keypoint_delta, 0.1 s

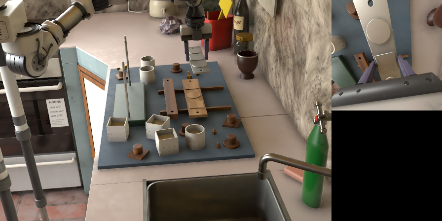R 81 636 1585, 1 100 -4, 100 -1 6, 60. Base. Camera 767, -3 48 88, 100 6 0

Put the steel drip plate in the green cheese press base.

R460471478507500499491501498 B500500500
